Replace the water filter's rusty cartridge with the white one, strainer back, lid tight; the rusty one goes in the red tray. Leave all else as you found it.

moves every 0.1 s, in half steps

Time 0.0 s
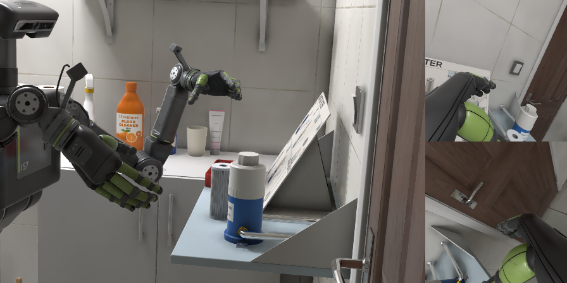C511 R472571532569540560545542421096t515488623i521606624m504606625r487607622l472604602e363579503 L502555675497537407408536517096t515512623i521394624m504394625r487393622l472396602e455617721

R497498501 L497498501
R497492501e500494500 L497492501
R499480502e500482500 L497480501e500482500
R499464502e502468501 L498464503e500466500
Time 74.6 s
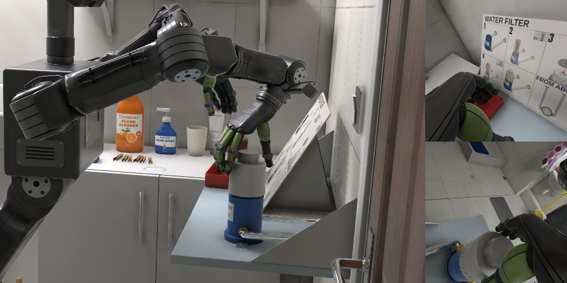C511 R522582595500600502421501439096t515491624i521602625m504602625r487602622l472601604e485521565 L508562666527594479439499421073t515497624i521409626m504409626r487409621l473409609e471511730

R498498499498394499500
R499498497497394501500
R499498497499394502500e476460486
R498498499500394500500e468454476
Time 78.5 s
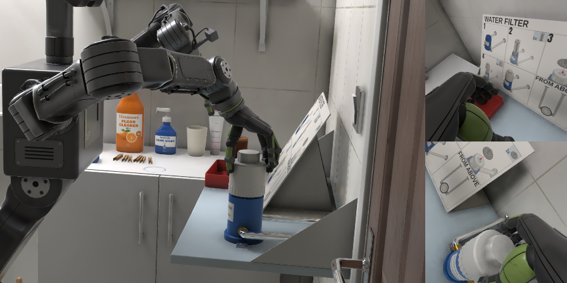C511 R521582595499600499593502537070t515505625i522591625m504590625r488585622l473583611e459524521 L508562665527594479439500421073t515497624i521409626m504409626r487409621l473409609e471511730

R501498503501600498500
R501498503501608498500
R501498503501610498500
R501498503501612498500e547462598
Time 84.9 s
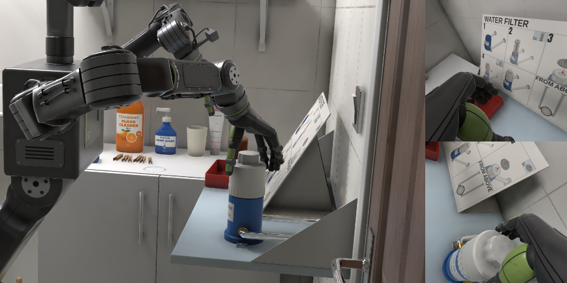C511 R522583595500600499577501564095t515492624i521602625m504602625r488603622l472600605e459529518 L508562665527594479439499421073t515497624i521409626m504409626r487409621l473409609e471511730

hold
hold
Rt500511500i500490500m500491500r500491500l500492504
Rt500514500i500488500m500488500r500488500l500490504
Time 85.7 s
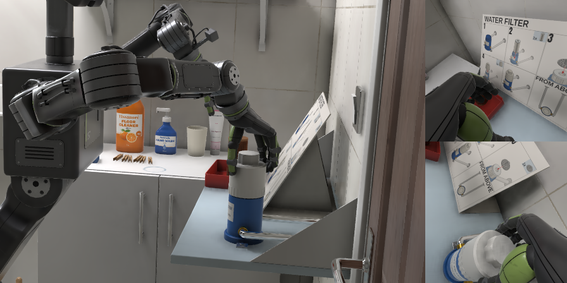C511 R522583595500600499577501564073t515504624i521592626m504591626r488586622l474584610e459529518 L508562665527594479439499421073t515497624i521409626m504409626r487409621l473409609e471511730

Rt501533497i499482500m500494499
Rt502537494i499480499m501491499l499504499
R499498502500514500500m501490499
R499498502500544500500
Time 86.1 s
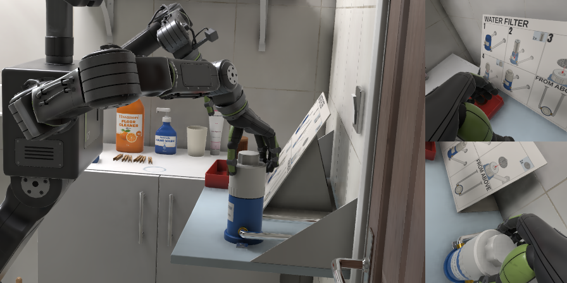C511 R521583595499600499582501557070t515507625i521593625m504591625r488587622l473588609e459529518 L508562665527594479439500421073t515497624i521409626m504409626r487409621l473409609e471511730

R501498503500570500500i499479499
R501498503501588498500e527472537
R501498503501600498500
R502496504501608498500
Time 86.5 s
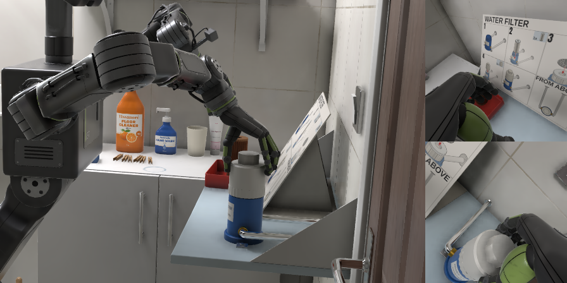C511 R521583595498600500600502494070t514506624i522592625m504591625r488587622l473589609e464523525 L508562665527594479439500421073t515497624i521409626m504409626r487409621l473409609e471511730

R503496502499612497500
R503496502499612497500t505536494m500491499e548464599
R503496499501612498500e540466601
R503496499501612498500
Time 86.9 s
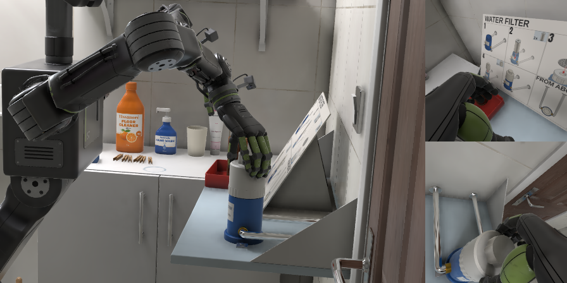C511 R521583595498600501562502422070t513505624i521591625m504590625r488587622l473589609e474515545 L508562666527594479439499421073t515497624i521409626m504409626r487409621l473409609e471511730

R501496498498612499500e533490589
R501498498498612499500e523488586
R502496497499614497500e516490579
R500496496501614498500t507536495i499481500
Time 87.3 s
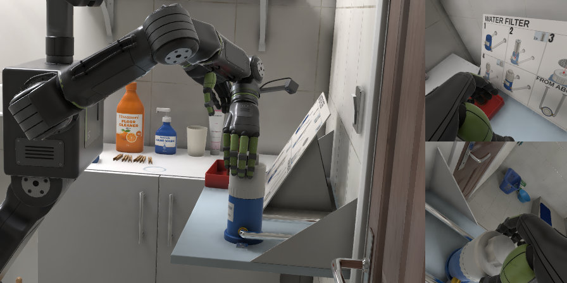C511 R521583596499600502483501401070t513506624i521591625m503591625r488587622l473589609e480513562 L508563666527594479439499421073t515497624i521409626m504409626r487409621l473409609e471511730

R500496496501612498500
R500498493500612500500
R500498493500612500500
R498498492500612500500
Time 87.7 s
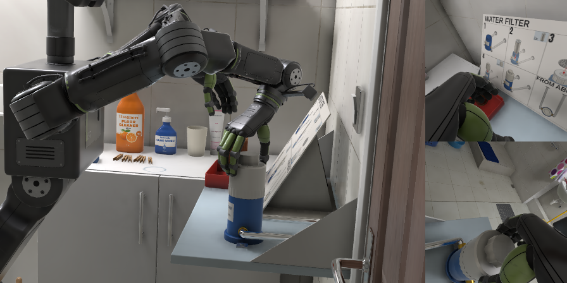C511 R522583596500600502416501446070t515506625i521592625m503591625r488587622l473589609e484519567 L508563666527594478439499421073t515497624i521409626m504409626r487409621l473409609e471511730

R498498492501612498500
R495498492501612498500
R495498492500614500500e488502446
R495500492502608501500e481498438
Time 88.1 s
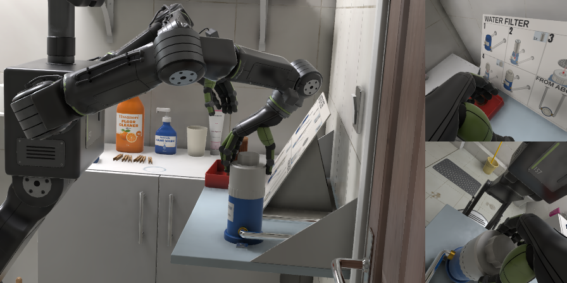C511 R522583596501600500404501526070t515506625i521592625m503591625r488587622l473589609e484522558 L508562666527594478439499421073t515497624i521409626m504409626r487409621l473409609e471511730

R494500494503594499500e477504428
R493500496501578498500e476510430
R493500496500558500500
R493500496500546500500
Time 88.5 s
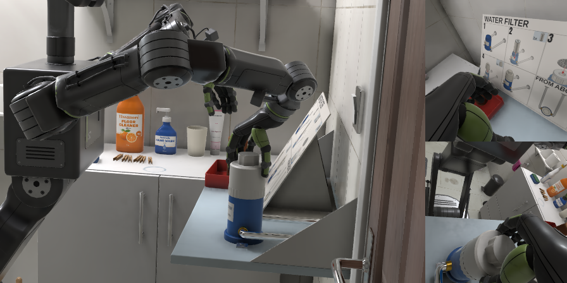C511 R522584595502600500430501571070t513506624i521592625m503591625r488587622l473589609e479522545 L508562665527594479439499421073t515497624i521409626m504409626r487409621l473409609e471511731

R492500498500544500500t509535495i499479500e481504461
R494500499500544500500e481510461
R494500499500544500500
R494500499500538500500
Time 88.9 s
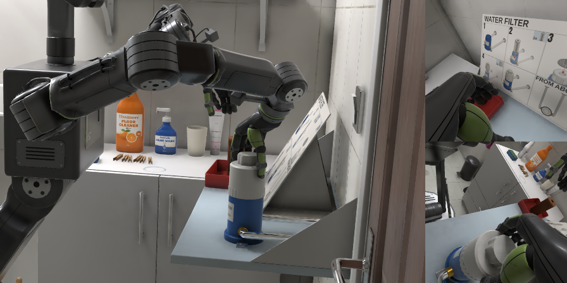C511 R522583595501600500455501589070t512506624i522592625m504591625r488587622l473589609e474522537 L508562665527594479439499421073t515497624i521409626m504409626r487409621l473409609e470511730

R494500499500526500500t512535495i497479500
R496500500500518500500
R496500500500518500500t515535494
R497498501500496500500
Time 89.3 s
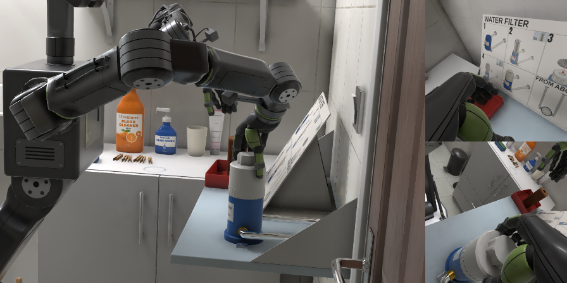C511 R522583595501600500463500593070t508507624i522592626m504592625r488587622l473589609e471522534 L508562665527594479439499421073t515497624i521409626m504409626r487409621l473409609e470511730

Rt519535494
hold
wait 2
Rt510521498i498487500m499493500
R495496501t502504500i500498500m500499500
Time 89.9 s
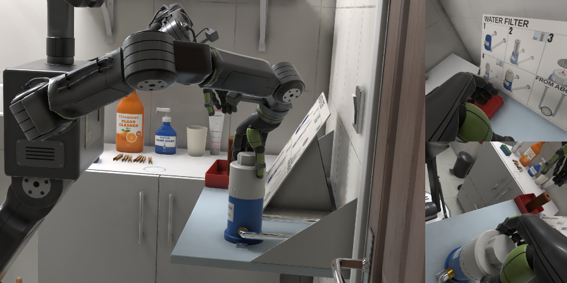C511 R522583595501600500458500591071t512506624i522593626m504592625r488587622l473589609e473522536 L508562665527594479439499421073t515497624i521409626m504409626r487409621l473409609e470511730

Rt500498500i500502500m500502500r500502500l500502499
R496496500t501497500i500504500m500504500r500504500l500504499
Rt502490500i499507500m500508500r500509500l500508497
R497494501t503480497i499511499m500513500r500517500l499513494
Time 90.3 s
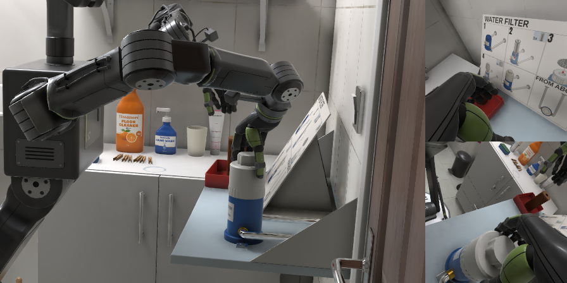C511 R522583595501600500460501592086t512498624i522600625m504599625r488595622l473594608e472522535 L508562665527594479439499421073t515497624i521409626m504409626r487409621l473409609e470511730

R497476501t503485498i499507499m500510500
R497454501t502493499i500504499l499508496
R497436501r500503500l499507497
R490430497499500497500t500501501r500501500
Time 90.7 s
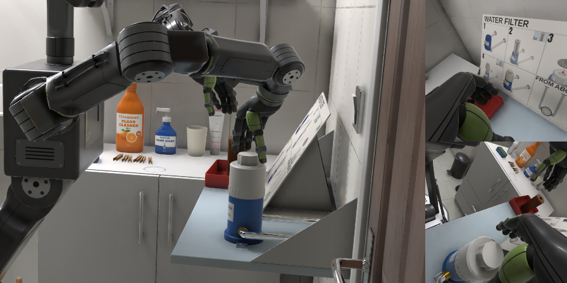C511 R522573595501600500460501592096t515487623i521606624m504606625r488607622l472603603e471519536 L508562665527594479439499421073t515497624i521409626m504409626r487409621l473409609e471511730

R468438476499502490500
R442448454499502483500
R423458438500502477500
R415466431499502474500
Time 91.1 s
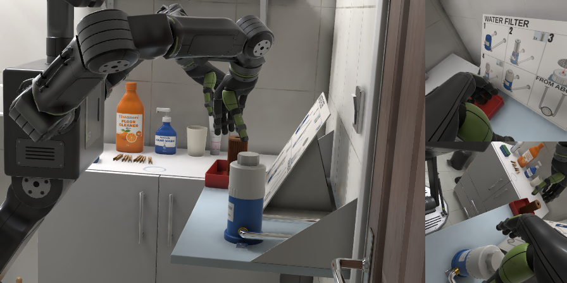C511 R509562585516599499462507592096t515487623i521606624m504606625r488607622l472604602e456514525 L508562665527594479439499421073t515497624i521409626m504409626r487409621l473409609e470511731

R420472436498502476500
R431476445498502480500e420538436
R451482461499500486500
R469490477498500492500
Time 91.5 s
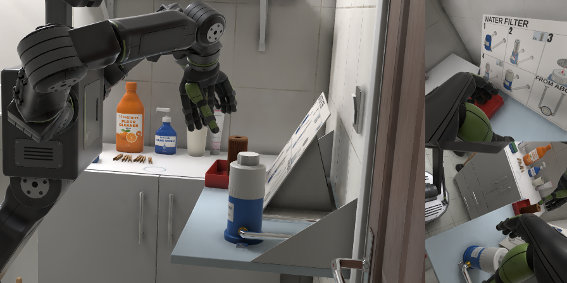C511 R496558574530595498464513592096t515487623i521606624m504606625r488607622l472604602e437521511 L508562665527594479439500421073t515497624i521409626m504409626r487409621l473409609e471511731

R486494492
R494496499500500500500
hold
hold
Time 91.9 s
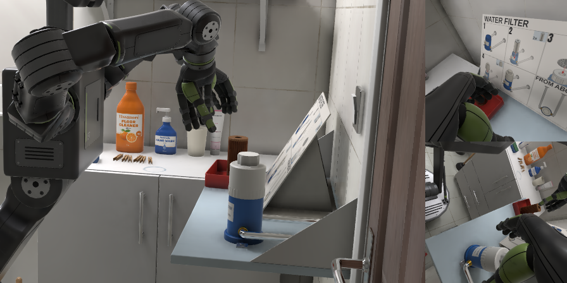C511 R496557573531595498464514592096t515487623i521606624m504606625r488607622l472604602e435523509 L508562665527594479439499421073t515497624i521409626m504409626r487409621l473409609e471511730

hold
R498498503
hold
hold
hold
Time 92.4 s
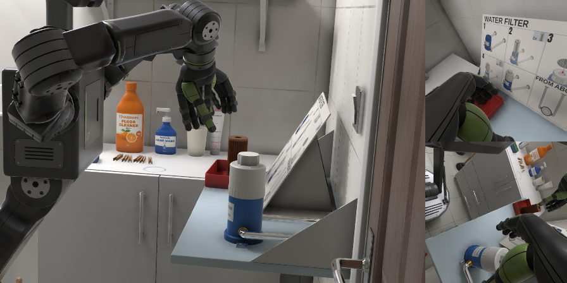C511 R496557573531595497464514592096t515487623i521606624m504606625r488607622l472604602e435523509 L508562665527594479439499421073t515497624i521409626m504409626r487409621l473409609e471511730

hold
hold
hold
hold
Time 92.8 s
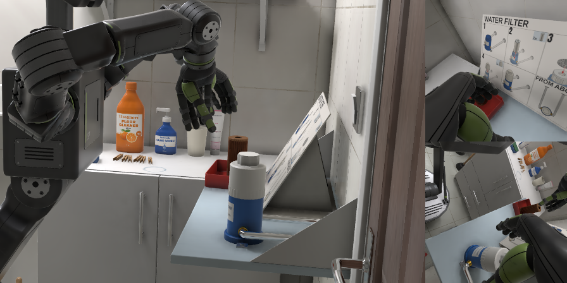C511 R496557573531595497464514592096t515487623i521606624m504606625r488607622l472604602e435523509 L508562665527594479439499421073t515497624i521409626m504409626r487409621l473409609e471511730

hold
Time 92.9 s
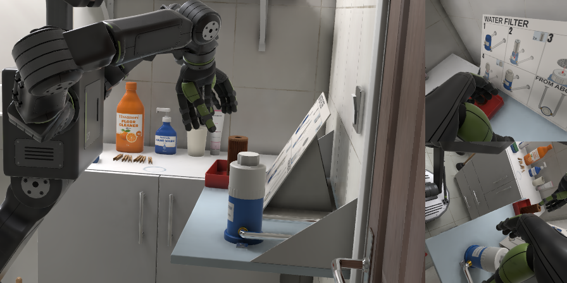C511 R496557573531595497464514592096t515487623i521606624m504606625r488607622l472604602e435523509 L508562665527594479439499421073t515497624i521409626m504409626r487409621l473409609e471511730

hold
hold
hold
hold
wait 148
done
